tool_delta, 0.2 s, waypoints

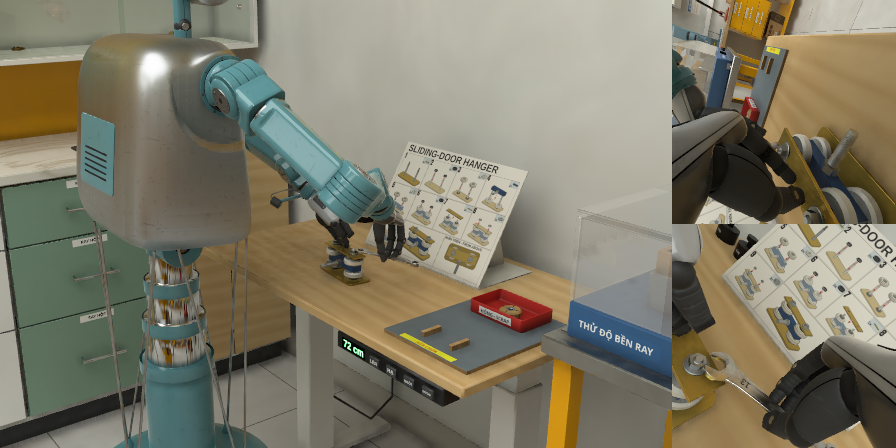R 121 669 1849, -3 100 3, 61 -1 80, 8, tips 15 35 124, 21 58 125, 4 58 125. L 18 667 1934, 40 89 23, -53 2 85, 0, tips 15 -36 124, 16 -57 125, 7 -44 74. Base. Camera 749, 0 31 95, 100 0 0

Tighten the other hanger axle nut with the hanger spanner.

R511537492502501468492t502518493i500489497m500493497 L499501501497502500501t510500501i500502500m500500500 B500500500
